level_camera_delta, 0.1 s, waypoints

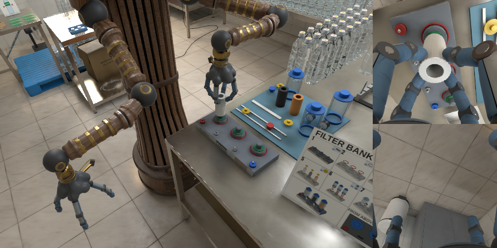R -505 931 532, 0 100 0, 27 0 -96, 195, tips 0 -110 179, 109 0 179, 0 109 179, -109 0 179. L 103 738 940, 0 100 0, 42 0 91, 41, tips 0 30 178, 30 0 178, 0 -31 178, -31 0 178. Base. Camera 924, -6 69 72, 100 8 0

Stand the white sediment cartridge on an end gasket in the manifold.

R500500500m500500500 L500519500500499500486t500489495i484500492m500517492r518499492 B500500500
